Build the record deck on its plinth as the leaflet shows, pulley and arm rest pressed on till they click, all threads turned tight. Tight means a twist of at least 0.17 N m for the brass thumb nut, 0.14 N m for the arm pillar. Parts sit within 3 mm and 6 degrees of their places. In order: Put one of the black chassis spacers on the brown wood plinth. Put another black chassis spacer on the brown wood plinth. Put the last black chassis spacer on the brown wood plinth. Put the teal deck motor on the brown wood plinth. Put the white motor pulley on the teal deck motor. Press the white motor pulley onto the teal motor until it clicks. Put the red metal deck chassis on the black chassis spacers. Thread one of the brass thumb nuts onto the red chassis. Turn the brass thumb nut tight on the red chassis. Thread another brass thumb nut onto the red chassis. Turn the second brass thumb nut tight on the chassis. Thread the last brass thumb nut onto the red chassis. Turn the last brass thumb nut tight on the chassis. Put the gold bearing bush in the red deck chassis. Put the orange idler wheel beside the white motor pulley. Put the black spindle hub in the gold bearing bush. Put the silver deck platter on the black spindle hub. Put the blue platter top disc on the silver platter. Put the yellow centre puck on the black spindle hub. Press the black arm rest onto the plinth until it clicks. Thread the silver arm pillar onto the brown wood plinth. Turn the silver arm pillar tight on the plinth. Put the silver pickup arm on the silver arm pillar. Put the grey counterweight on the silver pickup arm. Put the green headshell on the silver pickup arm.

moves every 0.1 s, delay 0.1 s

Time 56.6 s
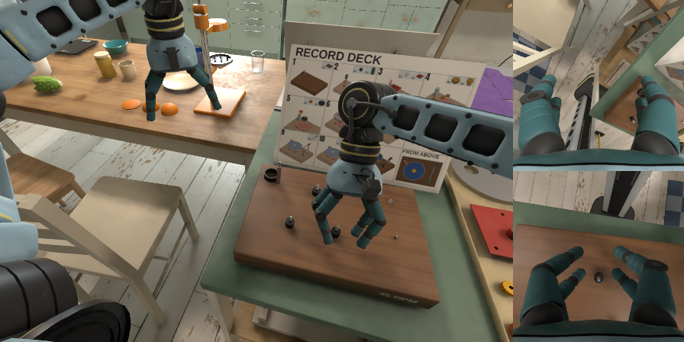C546 R534599305493587451400498510040t519472631i519528631m481528631r481472631e578538268 L457569363500600500594501533112t519566631i519434631m481434631r481566631e406535310

R511507426498491500500
R519508422497490500500
R529508424497488500500
R544506437496486500500
R560503455496484500500e535498459
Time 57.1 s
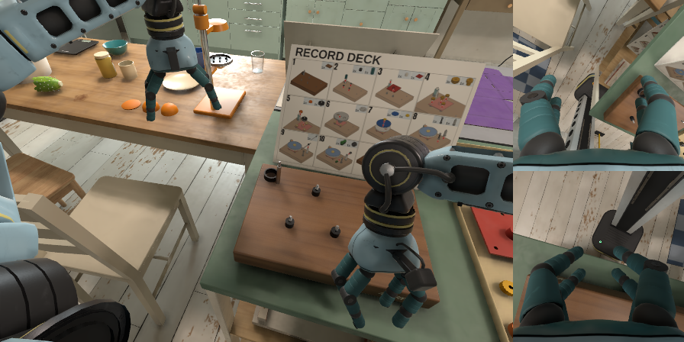C546 R541603274501586449400498495040t519472631i519528631m481528631r481472631e596533255 L457569363500600500594501533112t519566631i519434631m481434631r481566631e406535310

R572500476495483499500e529499461
R578498494495483498500
R579495507496482498500
R579493515496481497500
R577490514496475496500
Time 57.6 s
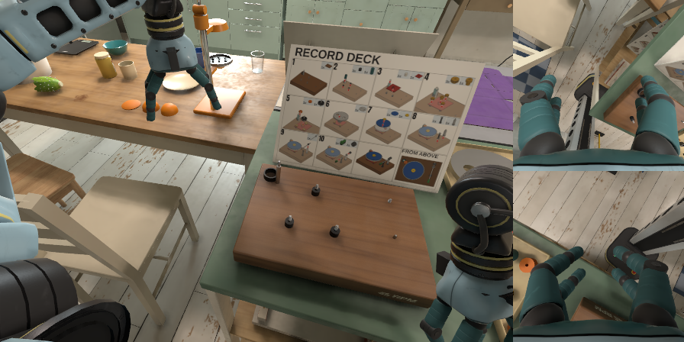C546 R572603265514583447404497471040t519472631i519528631m481528631r481472631e610533237 L457569363499600500594501533112t519566631i519434631m481434631r481566631e406535310

R572487507495466494500
R567484500495462494500e506492479
R565481497496466494500e507492473
R559485498497477495500
R547493500498488496500
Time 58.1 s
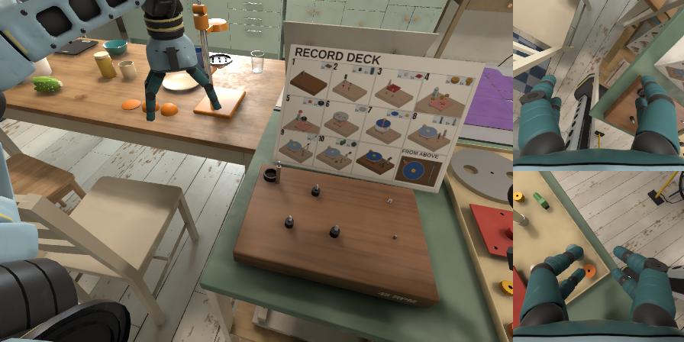C546 R605597269542579455428499430040t519472631i519528631m481528631r481472631e613532227 L457569363499600500594501533112t519566631i519434631m481434631r481566631e405535310

R532500501
R516502501500498498500
hold
hold
R500499498
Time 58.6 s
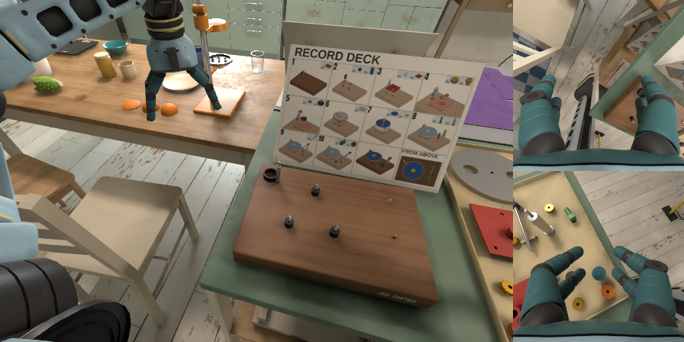C546 R618596270549577459436500423040t519472631i519528631m481528631r481472631e615532223 L457569363499600500594501533112t519566631i519434631m481434631r481566631e405535310

hold
R500506499
R500518499
R500527499
R500529499
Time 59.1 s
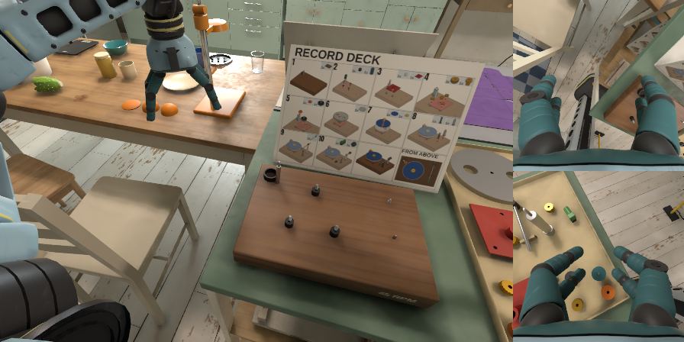C546 R618598270550577459436500423040t519472631i519528631m481528631r481472631e615533223 L457569363499600500594501533112t519566631i519434631m481434631r481566631e405535310

R499522499
R499512499
hold
hold
hold
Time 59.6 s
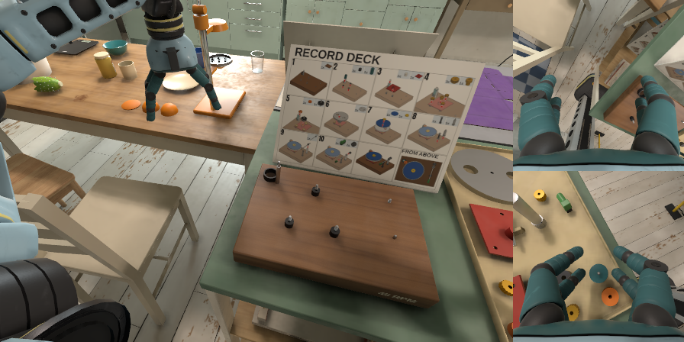C546 R618607270550576459436500423040t519472631i519528631m481528631r481472631e615536226 L457569363499600500594501533112t519566631i519434631m481434631r481566631e405535310

Rt500505500i500495500m500496500r500505500
hold
Rt500505500i500495500m500496500
Rt500504500i500495500m500496500r500504500
Rt500503500m500496500r500504500
Rt500501500i500498500m500499500r500501500
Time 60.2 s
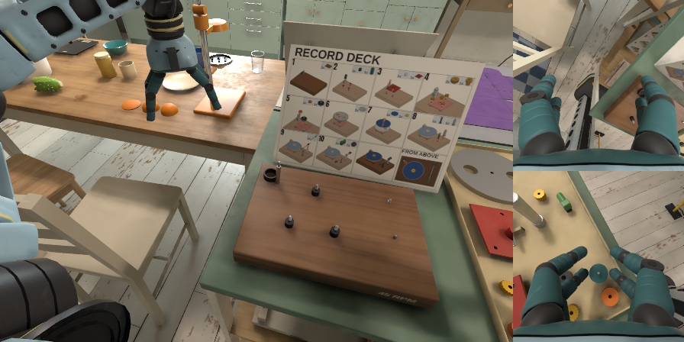C546 R618607270550577459436500423029t519478631i519523631m481524631r481477631e616536225 L457569363499600500594501533112t519566631i519434631m481434631r481566631e405535310

Rt500504499i500493498m500494499r500506499
Rt500507498i500489496m500490497r500511497
Rt500508497i500488496m500488496r500512496
Rt500497501i500504502m500500501r500500501
Ri500508503m500500501
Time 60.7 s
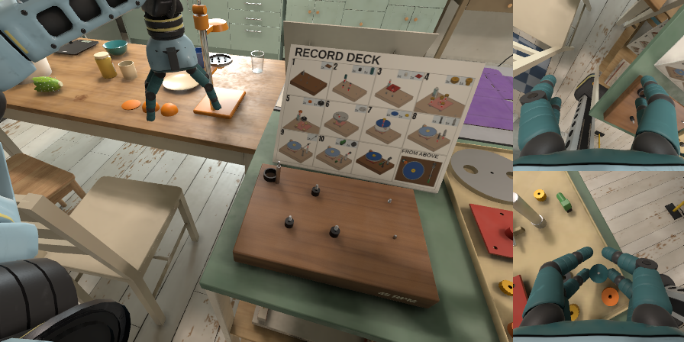C546 R618607270550577459436500423009t519486629i519511628m481520630r481481631e615536225 L457569363499600500594501533112t519566631i519434631m481434631r481566631e405535310

hold
hold
hold
Rt500502499i500497499m500496499r500505498
Rt500507498i500489497m500489497r500512496
Rt500511496i500482493m500482493r500519492
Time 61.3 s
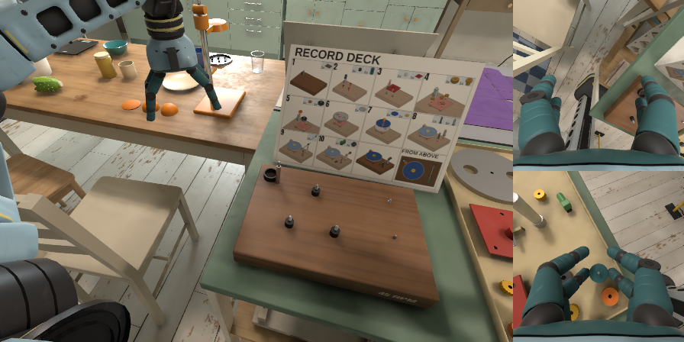C546 R618607270550577459436500423021t519481631i519518631m481521631r481480631e616536225 L457569363499600500594501533112t519566631i519434631m481434631r481566631e405535310

Rt500513495i500480491m500477490r500523490
Rt500507497i500489495m500480492r500520492
Rt500492503i500513505m500498500r500501500
Rt500491504m500497500
Rm500497500r500502500
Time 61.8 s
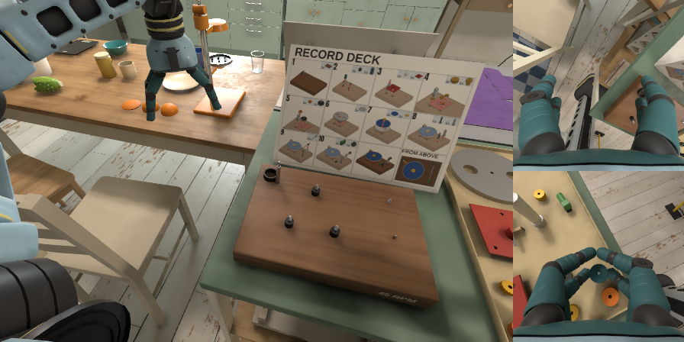C546 R618607270550577459436500423005t519487629i519508628m481520631r481480631e616536225 L457569363499600500594501533112t519566631i519434631m481434631r481566631e405535310

R500494499i500506502m500496500r500504500
R500484499m500495500
R500474499m500494499r500505499
R500469499r500506499e498487494
R500474498m500494498
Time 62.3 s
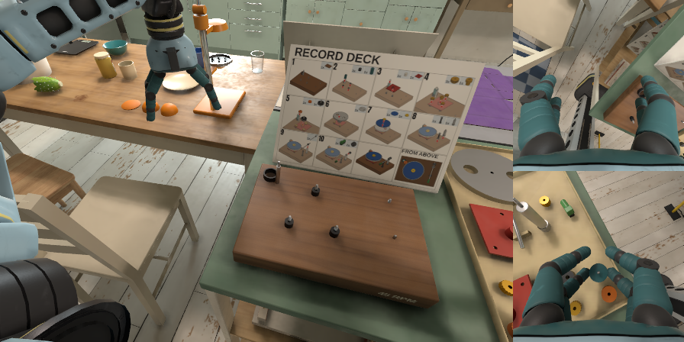C546 R618601270550577459436500423019t519482631i519517631m481520632r481480632e615535224 L457569363499600500594501533112t519566631i519434631m481434631r481566631e405535310

R500485498m500493498r500507498
hold
Rr500508497
Rm500492497
Rr500508497
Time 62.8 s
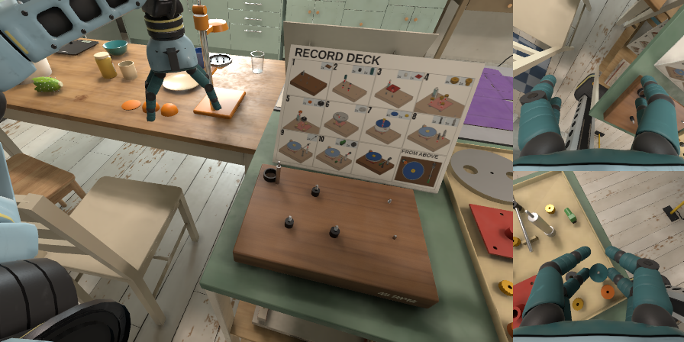C546 R618596270550577459436500423019t519482631i519517631m481520632r481480632e615532222 L457570363499600500594501533112t519566631i519434631m481434631r481566631e405535310

Rr500509497
R495498504500498500500m500491497
R487495511500495500500
R475493523500487500500m500490496r500510497
R462491535500477500500
R451491544500468500500m500490496r500511497
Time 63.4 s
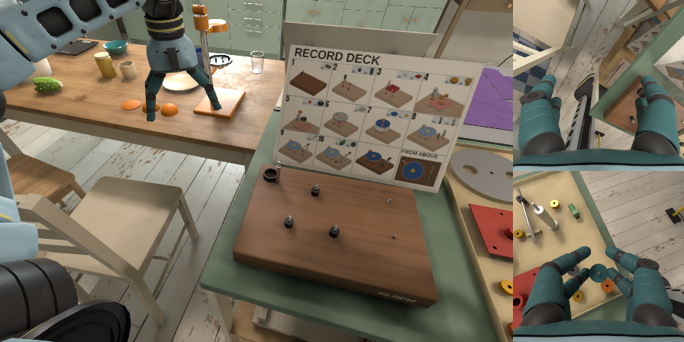C546 R614595274552576462441500419019t519482631i519517631m481520632r481480632e613531227 L457569363499600500594501533112t519566631i519434631m481434631r481566631e405535310

R445490548500463501500m500489496e476486538
R443490549501460501500e474486535
R442489548501457501500r500512496e474487530
R442489547501454501500m500488496e475489525
R442489547500451501500r500513496
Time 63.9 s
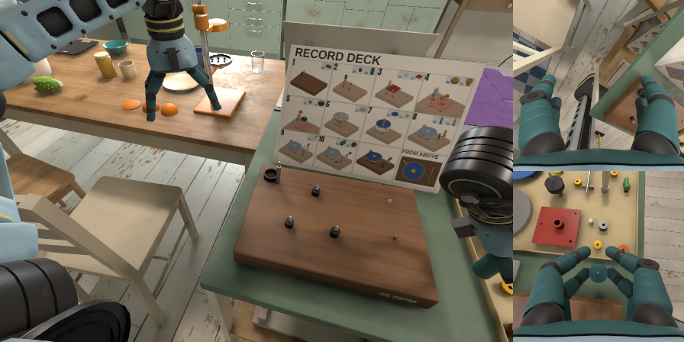C546 R591590296564576496494500400019t519482631i519517631m481519631r481480632e603525242 L457570363499600500594501533112t519566631i519434631m481434631r481566631e406535310

R443491548501451500500
R444492549501451501500m500487496
R446493551501453501500r500514495
R447494552501456501500
R448496553501458501500m500486496
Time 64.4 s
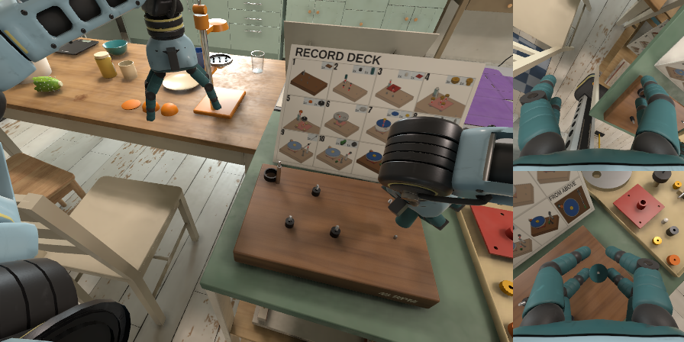C546 R564587319550577540563499423019t519482631i519517631m481519631r481480632e594523251 L457569363499600500594501533112t519566631i519434631m481434631r481566631e406535310

R447497553501460501500r500514495e483509519
R446497553502460501500r500515495e481511520
R444498550502461501500m500485495
R442499546502461501500
R438499540502462501500m500484495r500516494
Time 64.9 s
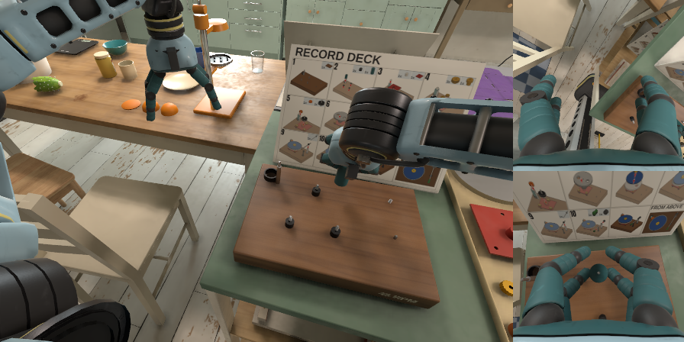C546 R538586344517577561597499474019t519482631i519517631m481519632r481481632e585527260 L457569363499600500594501533112t519566631i519434631m481434631r481566631e406535310

R436500532502464501500
R436502522502469501500
R444505513502477501500m500483494
R458509505502487501500r500517494
R473509501
